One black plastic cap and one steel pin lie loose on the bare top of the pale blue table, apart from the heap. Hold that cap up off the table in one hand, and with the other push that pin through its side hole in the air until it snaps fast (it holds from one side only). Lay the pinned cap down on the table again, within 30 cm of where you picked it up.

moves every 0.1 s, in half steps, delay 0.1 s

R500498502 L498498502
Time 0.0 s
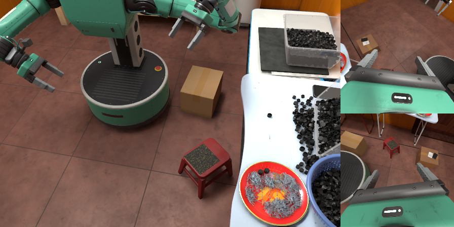C550 R382673436573567486506473404110e279674501 L501648455440563451445512583110e561680539

L500498500
L504498496500498500500
R498498502 L513498489500496500500
L520500482500494502500e497506492
L529502473500492502500e495512487
L538506464502490504500e496510485
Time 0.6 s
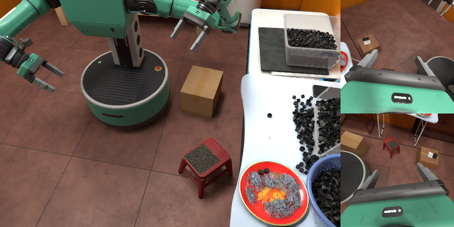C550 R382673436573567486506473404110e279674501 L503648452441563450443511581110e561680539

L545510459502488504500e494512483
L554514452504486502500e494510479
L560520447504486502500e493512475
L565528443506484503500e491514473
L569534439508482503500e489514471
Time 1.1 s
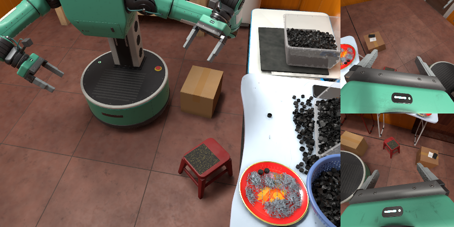C550 R382673436573567486506473404110e279674501 L517652440444562445434507575110e559683533

L572540438510480501500e490512469
L574550436512480499500e488512462
L574558434512480499500e486510460
L572564436514480498500e485508458
L569570441517482496500e485506456
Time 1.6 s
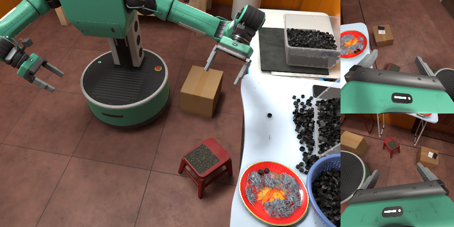C550 R382673436573567486506473404110e279674501 L537665422453567443422498562110e556687524

L567576443521482494500e483504452
L564578449521482494500e483500452
L560578454523484493500e483494452
L557576462525486491500e481492452
L554574470525486489500e481490452
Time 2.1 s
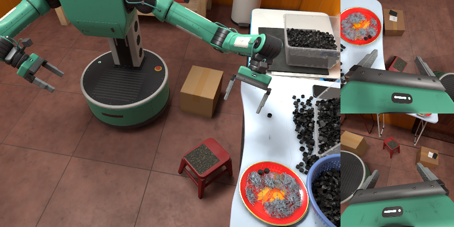C550 R382673436573567486506473404110e279674501 L555687407464580451413491548110e552687511

L551568478526486487500e481488454
L548564483526488485500e483482454
L545556491526490485500e483480456
L544546499526490487500
L544538505524490487500
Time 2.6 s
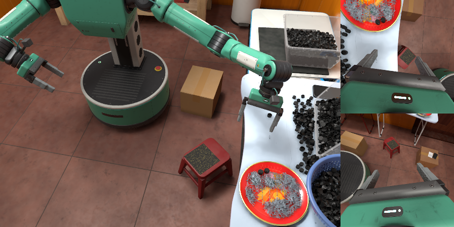C550 R382673436573567486506473404110e279674501 L569706400478593470407490536110e547683499

L541530509522492484500
L539522513522492484500
L534516516522492486500
L532510518519494488500
L530504520517494490500
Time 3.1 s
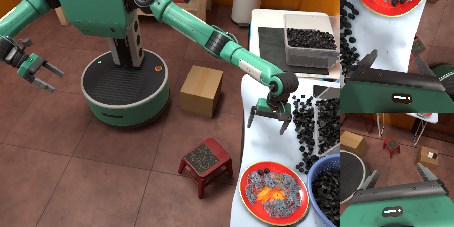C550 R382673436573567486506473404110e279674501 L580715403492599490404495527110e543677490

L528500519513494491500
L522498517511496491500
L516498516511496493500
L513496514509498495500
L507496509
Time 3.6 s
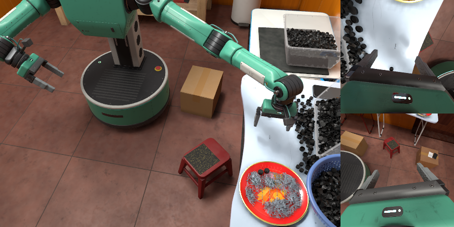C550 R382673436573567486506473404110e279674501 L587716407500600503402499522110e541672485

L502496504
hold
hold
L500498502500498500500
L500498502500498500460
L498502502500500500460
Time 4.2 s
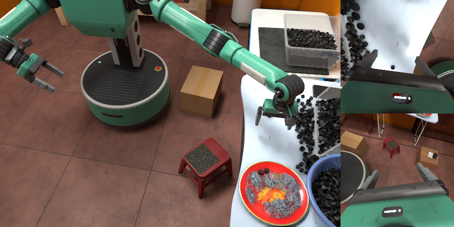C550 R382673436573567486506473404110e279674501 L588716408501600505402500522110e541671485

L498508500500502498460
L500520498500502498460
L500530498500502500460
L500534496500502500477
L500530496500502500500
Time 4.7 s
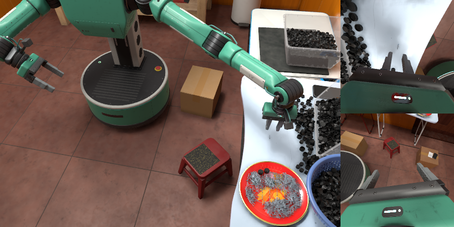C550 R382673436573567486506473404110e279674501 L589720407501600505403500523020e540672483

L500522498498502500500
L498512500498502500500
L500504502
hold
hold
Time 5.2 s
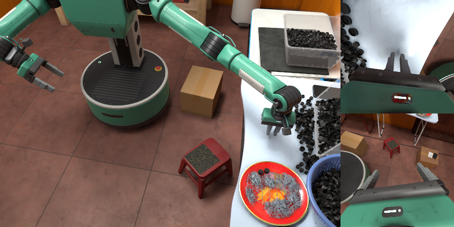C550 R382673436573567486506473404110e279674501 L589726406501600505403500524016e538672482

hold
hold
hold
L496494504
L495494506
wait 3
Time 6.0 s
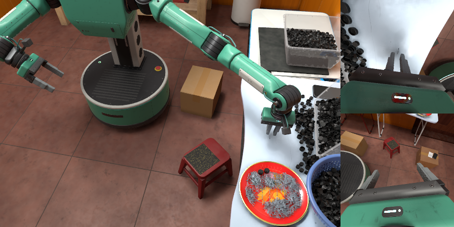C550 R382673436573567486506473404110e279674501 L589726406501600505403500524016e539673483

L498498502
L498502502
L496506504
L496508504
L498506504
L498506502
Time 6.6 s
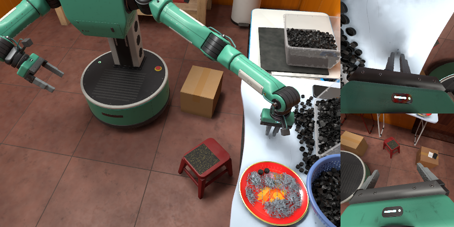C550 R382673436573567486506473404110e279674501 L588728406501600505403500524016e539674483

L498504502
L498504502
L500502504
L498502504
L498502502
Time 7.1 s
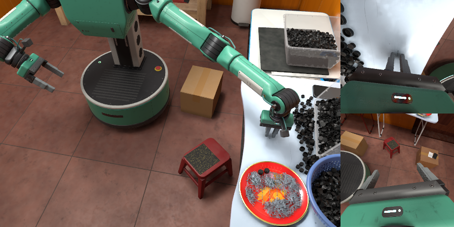C550 R382673436573567486506473404110e279674501 L588730406501600505403500524016e538674482

L498502502
L498496502
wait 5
L500502504
L500504504500500500496
L500506504
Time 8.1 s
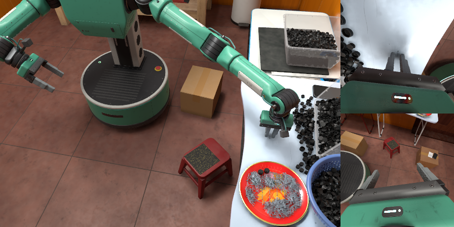C550 R382673436573567486506473404110e279674501 L588730406501600505403500524016e538675483

L500506504500500500496
L500506504500500500497
hold
L500506504502500498497
hold
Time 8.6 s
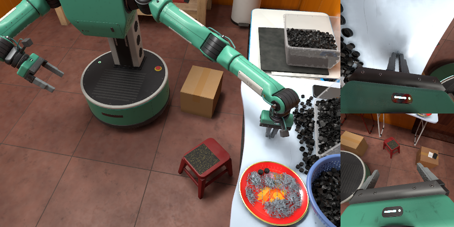C550 R382673436573567486506473404110e279674501 L588730406501600504403500524010e538675483

L500506504502500500497
hold
hold
L500506502500500498500
hold
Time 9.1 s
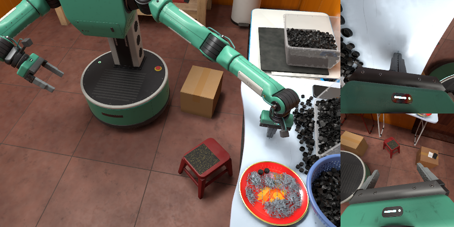C550 R382673436573567486506473404110e279674501 L588730406501600505403499524000e538674482

hold
L500498502500500500500
hold
hold
hold
L498496502
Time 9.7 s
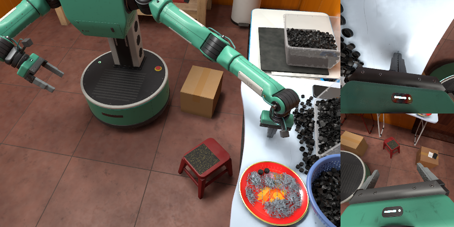C550 R382673436573567486506473404110e279674501 L588730406501600505403500525000e538674482

hold
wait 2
L498496504500500500509
hold
L500496502500500500497
L500500504
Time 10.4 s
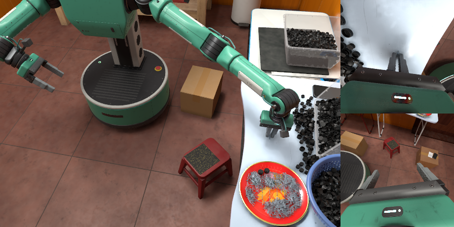C550 R382673436573567486506473404110e279674501 L588730406501600505403500525008e538674482

L498506504500500500497
L500508504
hold
hold
R510498499500498498500 L497492506502498502500
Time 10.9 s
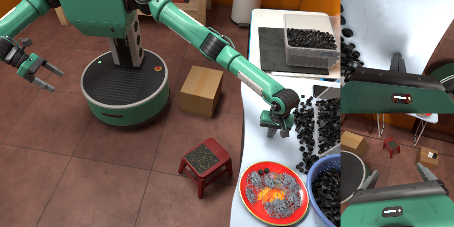C550 R382673436573567486506473404110e279674501 L588730406501600505403500525000e537674482

R524498499498496498500 L491474507504496504500
R551498498497492494500 L477448511503494506500
R575496497497488488500 L454430517505494511500
R595496493498486486500 L431438524505494513500
R606496492496484483500 L410448530505492513500
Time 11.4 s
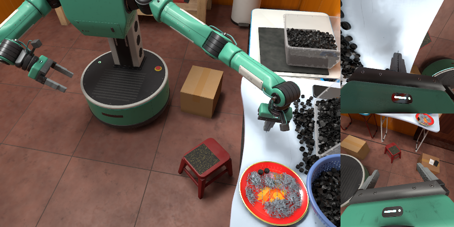C550 R395673435578562491511472405110e286676496 L582720408494600508402493520000e540673485

R610496492496482483500 L399452535507492513500e529520548
R608496492496482483496 L397452535506492515500e529500544
R608496490494484483500 L395452534506492515500e533476542
R602496492494484483485 L397454535506494515500e532464538
R587496496488486483500 L395454534506494515500e527460529
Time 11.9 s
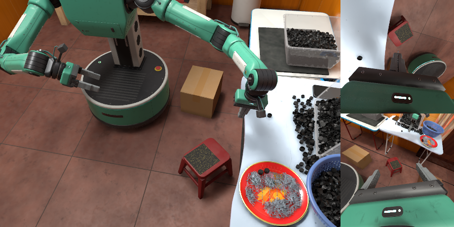C550 R425672432587549502522465409095e309681485 L555708417483598512403481512000e550675499

R571496498482488484486 L395456534506492515500e523458527
R552496500474490483500 L395454534506492515500e518462522
R540498505470492482485 L395452534506492515500e512472517
R532500506468494482500 L395452534506492515500e505490509
R530498505468494484486 L396454532506492515500e502498504
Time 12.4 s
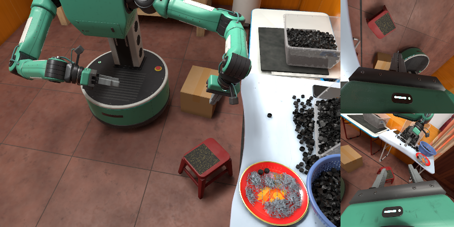C550 R442672431593536503525443421063e324688483 L527696426471594516405470505000e556664507

R531496508466494484500 L396454532506492515500e498502498
R531496508466494484486 L395452534506492515500
R531496508468494482500 L393452534506492515500
R531498508468494482486 L393452534506492515500
R531498508468494484500 L396452532506492515500
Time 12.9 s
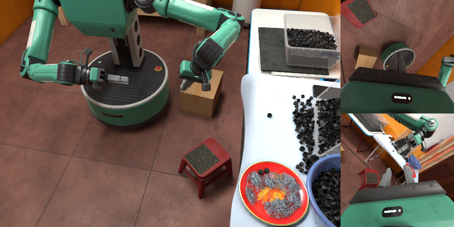C550 R451672433598521500518418445024e331697486 L499684435458589519409458496000e556664506

R531496508468494484493 L396452532504492515500
R529496507468494484500 L398454533504492515500
R527498507472494485500 L406456529507494513500
R519498506479496488500 L429466522505496511500
R512498503485498492500 L454478515503496506500
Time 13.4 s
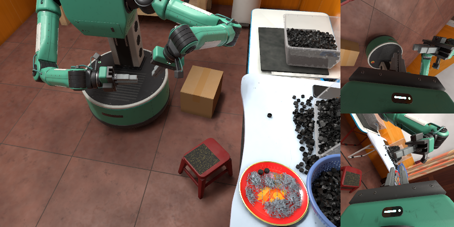C550 R459672434600509501509405470014e341705490 L475673442448583520415449488000e552668499

L477488509
R502498502 L492494503500500502500
hold
hold
hold
hold
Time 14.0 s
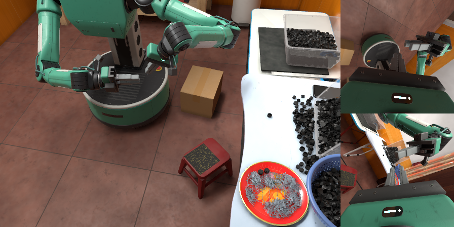C550 R460672435600505502506403476014e343706491 L469671444445581520416447486000e550669497

R498496504
hold
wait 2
R506496505498498500500
R513494508
R523494509498498500500
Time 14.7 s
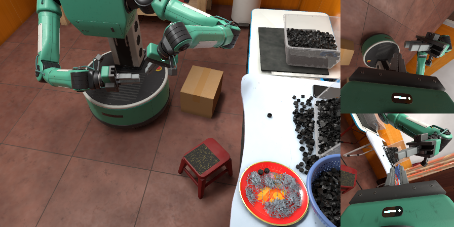C550 R461672435600505503506403477014e343706491 L469671444445581520416447486000e550669497

R529494509496498500500
R527494507
R522496504
R514498504
R509498505
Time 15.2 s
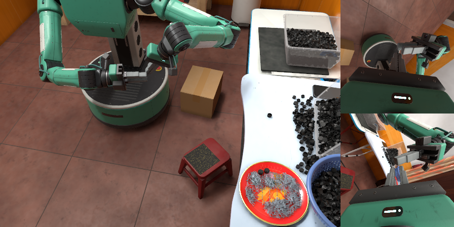C550 R468671436600505504506403478014e348705490 L469671444445581520416447486000e550669497

hold
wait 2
R500496502
R502494500500500500496
hold
R500498502500500500497
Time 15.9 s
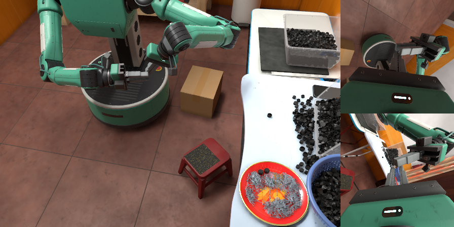C550 R469671437600505504506403478010e350704490 L469671444445581520416447486000e550669497

hold
R498498502500500500497 L498500502
hold
hold
L500498502
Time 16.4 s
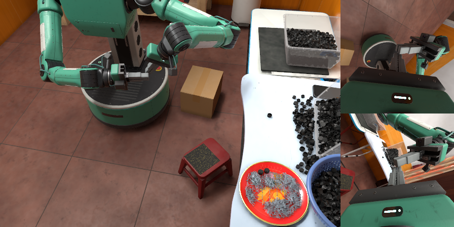C550 R470671436600506504506403478001e350704490 L469671443445581520416447486000e550669497

hold
R498496502498500498506 L500498502500500500512
hold
R498496502500500500500
hold
hold
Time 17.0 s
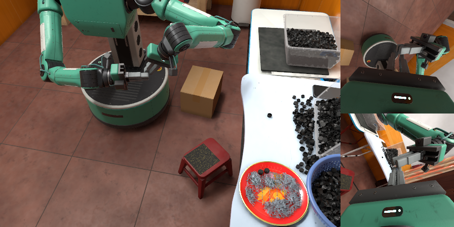C550 R469670436600505503506403478002e350704490 L469671443445581520417447486012e550669497

L502492504
L509484505
R492498499 L521480506498496496500
R485500494 L534484506499492494500
R473500489502500500500 L550500504497484490500
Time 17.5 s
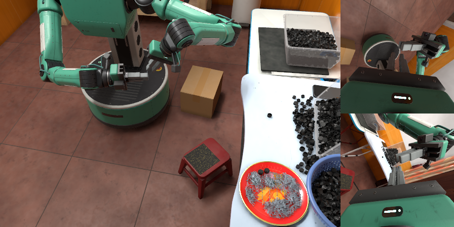C550 R468671436600505503506403478002e349704490 L473668444446582518416448485012e551667498

R465500486506500501500 L564520499498476484500
R469500490514500502500 L571534496496472479500
R474504497524500503500 L573540492497472477500
R481506504532498504500 L577540493497470477500
R487506507536498504500 L577540493497468477500
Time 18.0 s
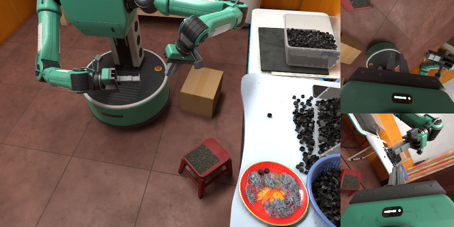C550 R461672433600506504508407465002e344704489 L491676443458591505414462466012e560656514

R489504509538500504500 L577540493495470477500
R487504509538500504500 L577542493495470477503
R487504507538498502500 L577540495497470477500
R489506507538498504500 L577538495497470477505
R489506509538498504500 L577538495495470477500
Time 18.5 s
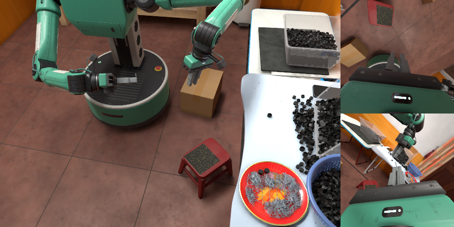C550 R458674435599508508511426434002e341704489 L513688441478597492421478443020e563640529

R487504509538500504500 L579540495495470477506
R487506509538500504500 L579540495497468477500
R487506507538498504500 L579540495497468477505e499488508
R487504507538498504500 L579538497497470477500e500494504
R487504509538500504500 L579536497497470477505e500498500
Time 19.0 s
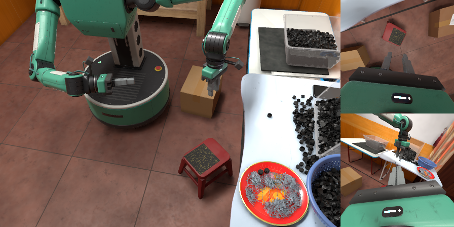C550 R455676436599508512514452414002e337703489 L532698439500599486436490424031e563631534

R489504509538500504500 L579538497495468477500
R489504509538498504500 L579538497495468477504
R489504509538498504500 L577538499497470477500
R487504507536498504500 L573540498497470477500
R487504507536500504500 L557548498496472479500
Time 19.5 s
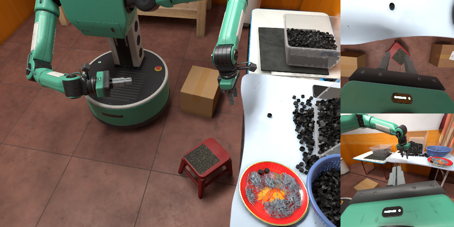C550 R452678438598507516516490402002e334703489 L556711438527595487462498407040e562631533

R487504507538500504500 L538552500498476482500
R489504509538498504500 L520544502498484486500
R489504509534498504500 L506530503499490492500
R491500505520500502500 L500512502498494496500
hold
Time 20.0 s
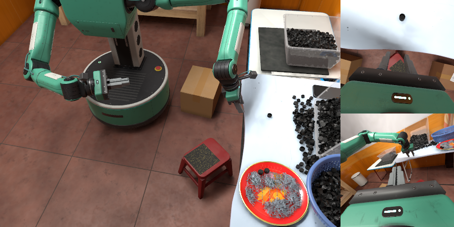C550 R449679440598505519517524404002e330703490 L564722438541591491478500402040e563638528

hold
R500498502500500500500
R500498502 L502498502
L512498499500502500500
L527498495
L551500490
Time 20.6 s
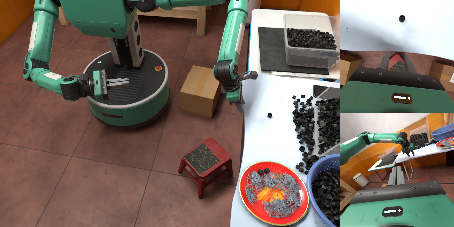C550 R449679440598505518517525405002e330703490 L566723437541591491478500402040e563638528

L572504486500502500500
L584504484500504500500
L584504484
L578506485
L568508488
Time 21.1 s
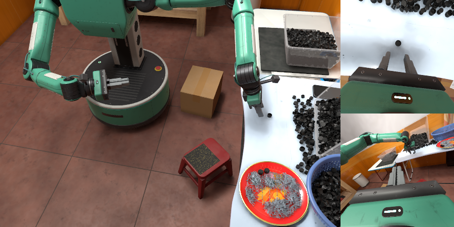C550 R449679440598505518517525405002e330703490 L587725433541591491476500403040e563641526

L547506491498502498500
L529504495
hold
L502498500500500500500
hold
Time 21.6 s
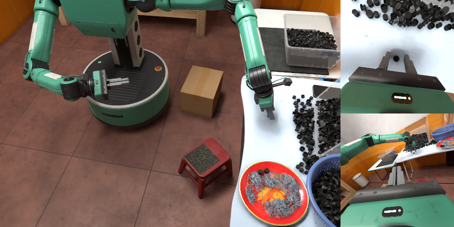C550 R449679440598505518517525405002e330703490 L596727431541591490475500403040e563645524

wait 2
L498500502
L498504504
L498506504
L498506502
L498506502
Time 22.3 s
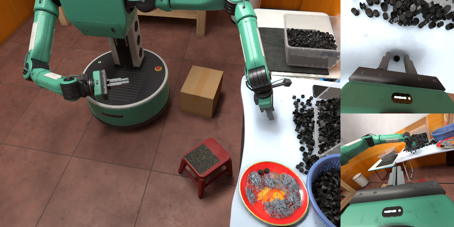C550 R449679440598505518517525405002e330703490 L596728431541591490476500403040e563645524

L498504502
L498502502
L498502502
L500506502
L500498502
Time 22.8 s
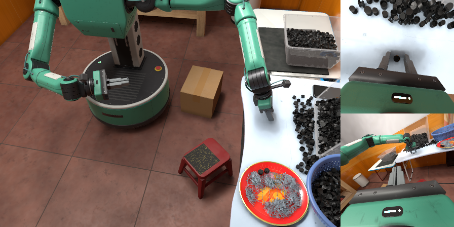C550 R449679440598505518517525405002e330703490 L596730431541591490475500403040e563646524

hold
hold
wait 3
L498498502500500500460
L498496502
hold
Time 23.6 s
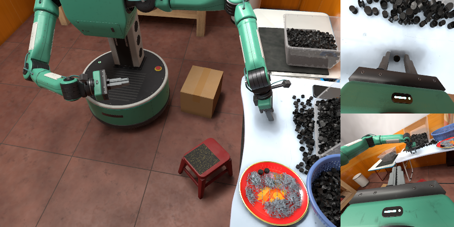C550 R449679440598505518517525405002e330703490 L596730431541591490476501403032e563646524

L500496500
hold
hold
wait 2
L498482502498502500500
L494466501498504502500
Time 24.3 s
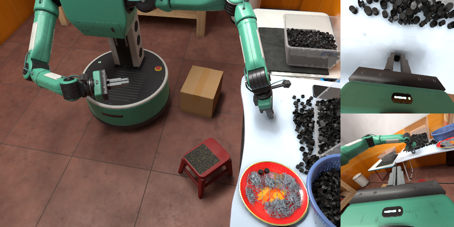C550 R449679440598505518517525405002e330703490 L596729431541591490475500403018e563646524

R500496504502500500500 L477450503499510506500
R502496502504500500500 L455442503499514508500
R502496502504500498500 L431440502497518510500
R502496504508500499500 L411448502497520512500
R504494504514500500500 L401454505497520512500
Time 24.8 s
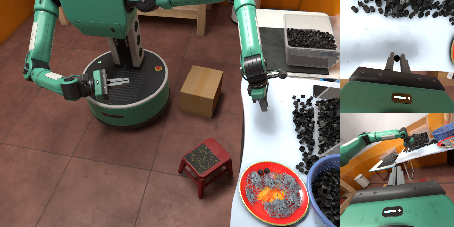C550 R449679440598504519517528405002e330703490 L584716431533593483464496407018e563636529

R507492505520500498500 L399454505499520512500
R509490505528500499500 L397454504499520512500
R511490505534500498500 L397456504497520512500
R513488506536500498500 L397454504497520512500
R513488508536500498500 L397454504497520512500
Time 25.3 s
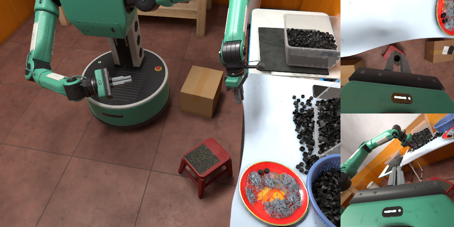C550 R452677441598498519517551416002e332704490 L556704432520595476448490416018e562628534

R513488508536498498500 L397454504499520512500
R511488505536498498500 L399454505498520514500
R511488505536500498500 L399456505496520514500e505526493
R511488505536500498500 L399456505497520512500e506532487
R513488506536500498500 L399454505497520512500
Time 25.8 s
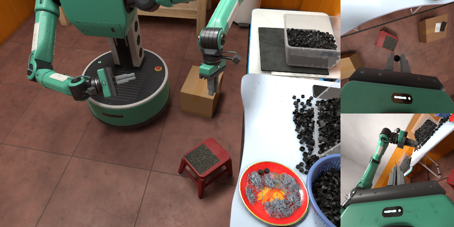C550 R456674442598490518519576438002e334704490 L529692433504596471434481427018e562629535

R511490505536500498500 L399456505497520512500
R511488505536500498500 L397454504497522512500
R513488506534500498500 L399456505499520512500
R513488508536500498500 L399456506499520512500
R515490508536500498500 L401456507497520510500
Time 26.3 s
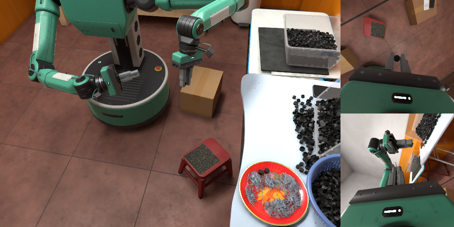C550 R460672443598483513521593468002e335705490 L501680434488595470424472441018e563643526

R522492515536500502500 L405456505497520510500e463602405
R532492524534502506500 L411460506499518510500e454578408
R539490529531504508500 L431468506499514508500
R543492527529504509500 L455480503497508506500
R543486513525504507500 L479488504
